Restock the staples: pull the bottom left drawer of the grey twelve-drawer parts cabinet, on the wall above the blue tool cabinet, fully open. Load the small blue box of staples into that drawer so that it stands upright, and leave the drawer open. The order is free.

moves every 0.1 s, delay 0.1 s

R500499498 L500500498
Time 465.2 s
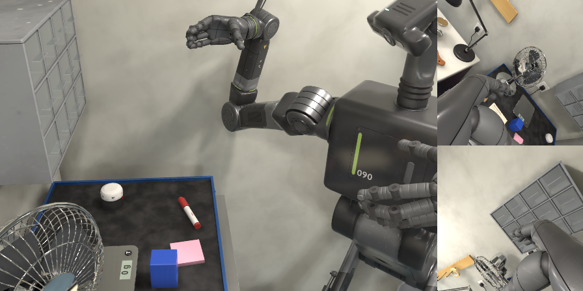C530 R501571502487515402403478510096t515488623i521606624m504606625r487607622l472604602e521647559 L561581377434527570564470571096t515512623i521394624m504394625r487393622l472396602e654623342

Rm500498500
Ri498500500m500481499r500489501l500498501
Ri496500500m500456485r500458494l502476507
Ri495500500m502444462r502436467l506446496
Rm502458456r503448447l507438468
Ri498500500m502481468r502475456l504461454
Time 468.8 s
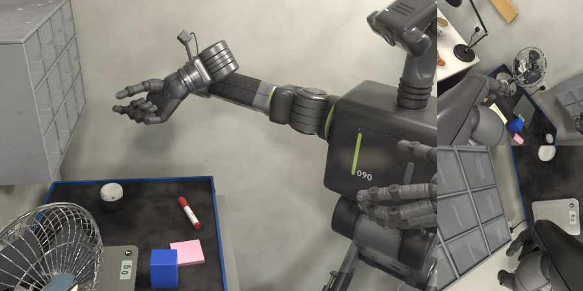C530 R451593456417490445469590531013t515527624i515566625m506544574r490540566l478539559e490609538 L561581376434528570564470571096t515512623i521394624m504394625r487393622l472396602e654623342

R477525492485510490500e498501495
R475526492486510490500e496503492
R474524492486510490500e496503491
R474524492487510489500e495502490
R473522493488509489500e495501491
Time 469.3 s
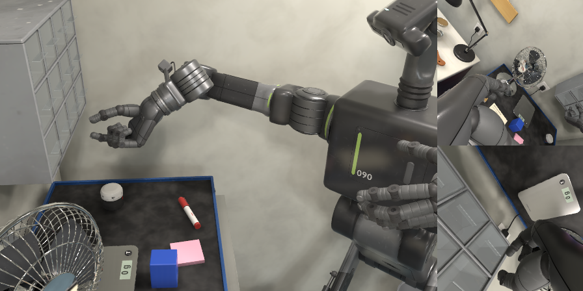C530 R438606452407494463489599511013t515527624i515566625m506544574r490540566l478539559e488610535 L560581376434528570564470571096t515512623i521394624m504394625r487393622l472396602e654623342

R474517494491507492500e495501492
R477509495495504495500e496501493
R485503498e498500496
R493499499
hold
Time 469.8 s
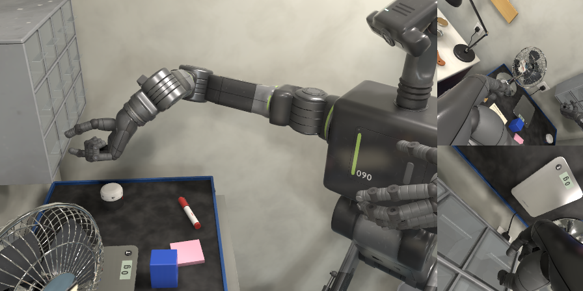C530 R426612450404500472500600500013t515527624i515566625m506544574r490540566l478539559e486610531 L560581376434528570564470571096t515512623i521394624m504394625r487393622l472396602e654623342

hold
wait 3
R502498500
R502497500
hold
hold
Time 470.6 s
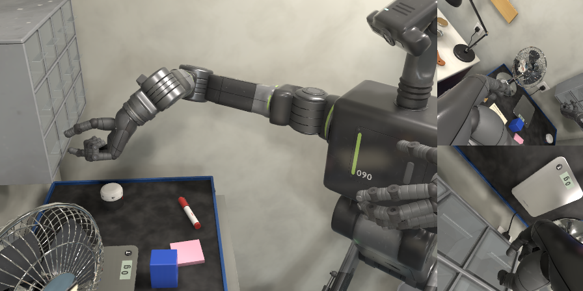C530 R426612450404500472500600500013t515527624i515566625m506544574r490540566l478539559e486610531 L560581376434528570564470571096t515512623i521394624m504394625r487393622l472396602e654623342

hold
R496502498
R491504497
R489504497
R490501498
R493499499499500500500
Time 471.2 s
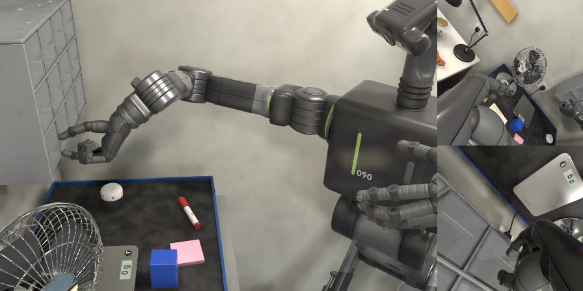C530 R422613449404500472500600500013t515527624i515566625m506544574r490540566l478539559e486610530 L560581376434528570564470571096t515512623i521394624m504394625r487393622l472396602e654623342

R494499500
hold
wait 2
R499498499
hold
hold
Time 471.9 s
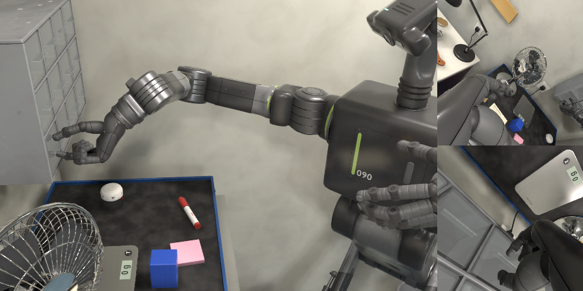C530 R420614449404500472500600499013t515527624i515566625m506544574r490540566l478539559e486610530 L560581376434528570564470571096t515512623i521394624m504394625r487393622l472396602e654623342

R499499499
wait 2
Rt500505500i500497500
hold
Ri500496500
Rt500505500i500496500
Ri500496500
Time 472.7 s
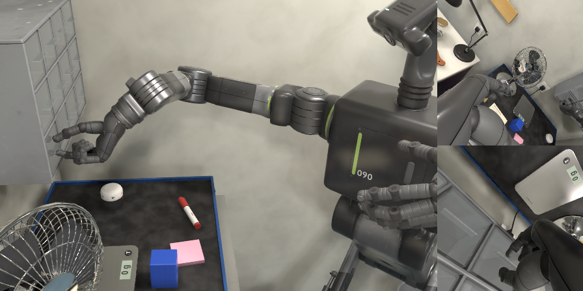C530 R420613449404500472500600499007t514531624i515564625m506544574r490540566l478539559e485610529 L561581376434527570564470571096t515512623i521394624m504394625r487393622l472396602e654623342

R498499500t501504500i501496500
Rt501504500i501495500
Rt501504500i501495500
Rt500504500i501494500
R498498500500500501500t500504500i501493499
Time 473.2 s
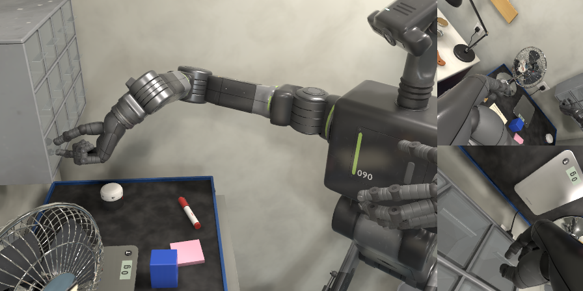C530 R420614449404500471501600500000t515537624i516561626m506544574r490540566l478539559e485610529 L561581376434527570564470571096t515512623i521394624m504394625r487393622l472396602e654623342

Rt500504500i501492499
Rt500504500i501492499
R502499501t500502500i501496500
R510499501t501508497i502491496m500500499r500500499
R522499502t502515494i503484493m500500497r500500497l501500497
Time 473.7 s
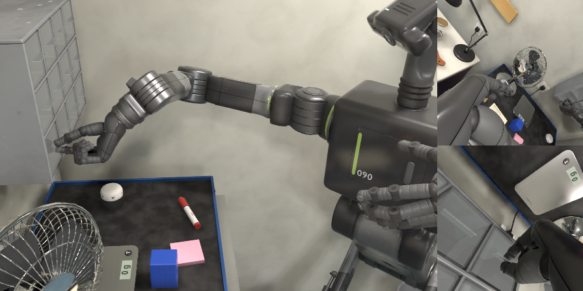C530 R421614449404500471500600500000t515541625i516556627m506544574r490540566l478539559e486610530 L560581376434528570564470571096t515512623i521394624m504394625r487393622l472396602e654623342

R534498503t501512495i502488494
R541498504t501509497i501491497m500500497r500500497
R543498504m500500497r500500497l501500498
R540498504t501510496i501490496m500500497l501500498
R538499504t501512496i502487495m500500497r500500497l500500498
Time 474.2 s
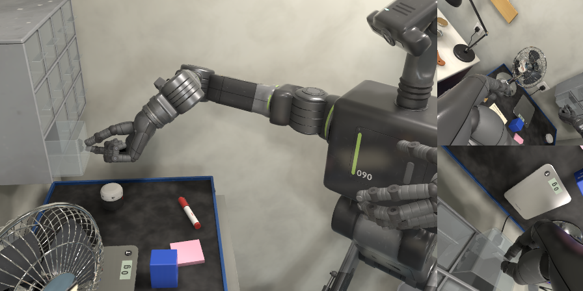C530 R438613451404500471500600500000t515542624i516555626m506544570r490540562l479539556e487611533 L560581376434527570564470571096t515512623i521394624m504394625r487393622l472396602e654623342

R531499503t502514495i503485494m500500497r500500497l500500498
R523499502t501512496i502487495m500500497l500500498
R516498502t502514494i503485494m500500497r500501497l500501498
R512499502t501512495i501487495m500500497
R508499501t501508497i501490497l500501499
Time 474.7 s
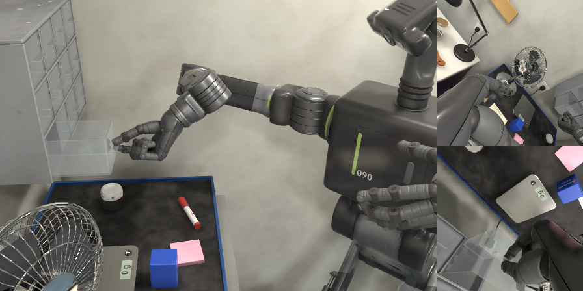C530 R451613452404500471500600500000t515542624i517555626m506544565r490541558l479540552e488610534 L561581376434527570564470571096t515512623i521394624m504394625r487393622l472396602e654623342

R504499501t501510496i501488495m500501498r500501499l500501499
Rt501510497i502489496
Rt501512496i502487495r499501499l500501499
R503498501t502514494i503486494r499501499
Rt501512496i502488496
Rt501504499i501496499r501500500
R504498501t500499500i499500500
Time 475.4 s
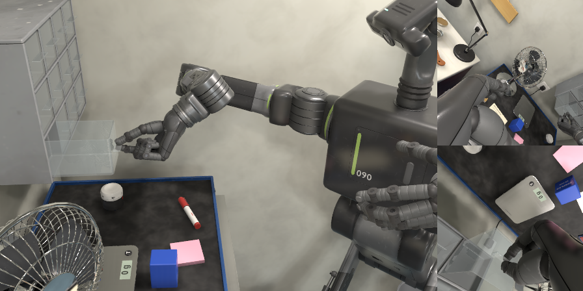C530 R451614452404500472500600500000t515542624i517555626m506545563r490542556l478542551e487610533 L560581376434528570564470571096t515512623i521394624m504394625r487393622l472396602e654623342

R508498500502499500500t500498500i500501500
R512499499504497501500t500498500i500501500
R516499497507495502500t500497500i500502499
R518499496511493502500t500493500i499505499m500500502r500499502l500499501
R514499497514491502500t500488500i499511500r499499504l500500503
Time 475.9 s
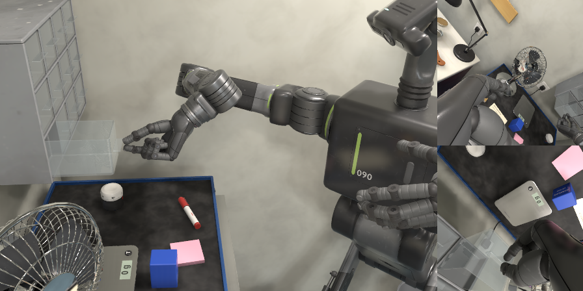C530 R457613451406500467498600507000t515538624i516557625m506545563r491542556l478542551e487610533 L561581376434528570564470571096t515512623i521394624m504394625r487393622l472396602e654623342

R508499498516490503500t500484500i499515500m500499507l500499503
R504499500517490503500t500482500i499517500m500499504r499499506l501498506
R504500500517489503500t500481500i499518500m500499507l500499504
R503501499517489503500t500481500i500518500m500500505r500500504l500500503
R503502498517489503500t500483500i500516500m500500505r500500502l500500502
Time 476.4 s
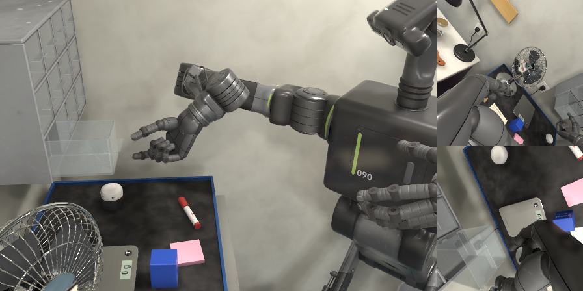C530 R460614450413508452490594533032t515515625i515581626m506543571r490540563l478540557e486609531 L561581376434528570564470571096t515512623i521394624m504394625r487393622l472396602e654623342

R503503497517489503500r500500502
R504504497517489503500
R504506497517489503500l501500501
R503507496517489503500
R503509495517490503500
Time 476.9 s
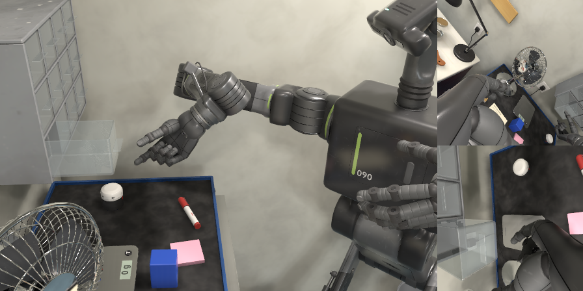C530 R462617448423520440477580556053t515500624i515593625m506544574r490540566l479540559e486609530 L561581376434528570564470571096t515512623i521394624m504394625r487393622l472396602e654623342

R503509494517490503500
R504510494516489503500
R503510494517489503500
R503510494517489504500
R503510494517489503500
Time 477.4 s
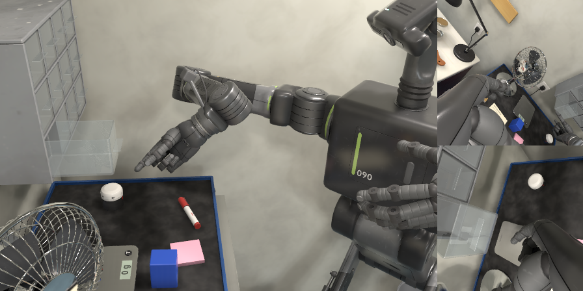C530 R464623445433535434461559571053t515500624i515593625m506544574r490540566l479540559e485610528 L561581376434528570564470571096t515512623i521394624m504394625r487393622l472396602e654623342

R504510494517489503500
R504510494517489503500
R503510493517489503500
R503509494516490503500
R503510493516490503500e497496491
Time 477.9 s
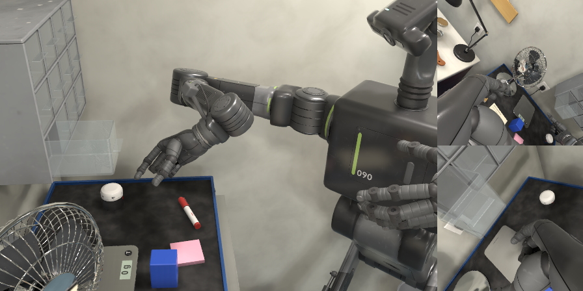C530 R466629442444552435445535576053t515500624i515593625m506544574r490540566l479540559e483610524 L561581376434528570564470571096t515512623i521394624m504394625r487393622l472396602e654623342

R504510493517489503500
R504509493517489503500
R504510494517489503500
R503510493517489504500
R503510493517489503500
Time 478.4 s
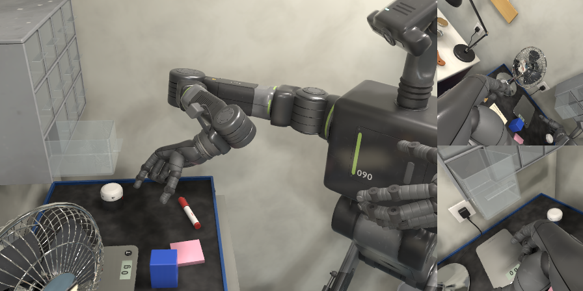C530 R467635439452567443429509570053t515500624i515593625m506544574r490540566l479540559e482609520 L561581376434527570564470571096t515512623i521394624m504394625r487393622l472396602e654623342

R504510493516489503500
R504511493516489503500
R505511493517489503500
R506512494517490503500
R507513495516490504500
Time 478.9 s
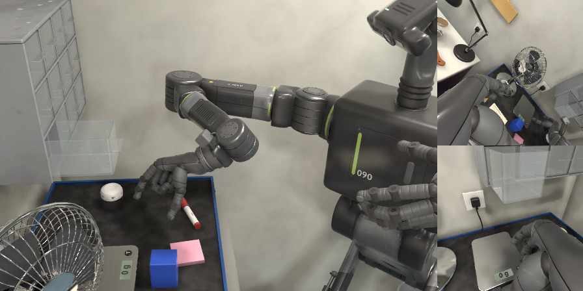C530 R469641436458580456417487555053t515500624i515593625m506544574r490540566l479540559e480609515 L561581376434528570564470571096t515512623i521394624m504394625r487393622l472396602e654623342

R508515496517489503500e498492488
R509516497517489503500e498484487
R510516498516489503500e499482486 Le500499500
R511518499516489503500e500483485
R512519499517489503500e500482481
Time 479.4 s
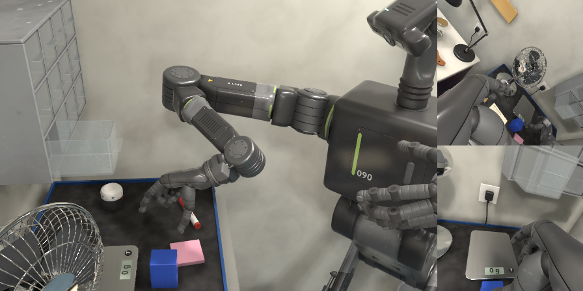C530 R473650435460588473410469532053t515500624i515593625m506544574r490540566l479540559e479605508 L560581376434528570564470571096t515512623i521394624m504394625r487393622l472396602e654622342

R512519499517489503500
R513519500517490503500
R512518500516490503500
R511517500514491503500
R508513500511493502500
